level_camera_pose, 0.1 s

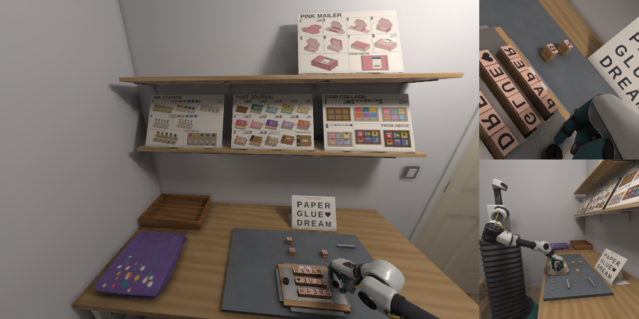R 383 693 408, 1 100 1, -28 -1 96, 18, tips 15 24 124, 15 70 126, 6 43 74, -10 41 65, -21 39 60. Base. Camera 757, 0 37 93, 100 0 0
R596673352501600501472499596018t500500500i500500500m500500500r500500500l500500500 B500500500

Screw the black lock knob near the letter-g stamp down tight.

R596673352500600501453499588018i500499500
